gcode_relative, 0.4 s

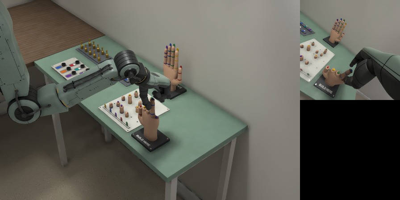R 556 -20 181, 3 0 -100, 95 31 3, 24, tips 19 31 148, 18 96 151, 8 53 89, -13 49 80. Base. Camera 76 -1067 1066, 32 73 -60, 91 -40 0

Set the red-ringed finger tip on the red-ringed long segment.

G91 G1 X0.1 Y0.7 Z-0.2 A0.0 B0.0 C0.0 S16.4
M100 (index) 1.3 -4.9 -0.5
M100 (base) -0.4 0.0 0.1
